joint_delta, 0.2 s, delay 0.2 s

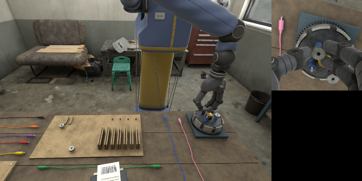R joints 104 4 -116 98 -63 9 81, 689 150 114, 1 0 -100, -22 98 0, 17, tips 0 -20 176, 15 20 177, -15 18 177. Torso joints 732. Base. Camera 1228 -190 579, -82 -1 -57, -2 100 1

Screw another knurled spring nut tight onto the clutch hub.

R545475439504571535069501t500500500i500500500m500502500 B500500500
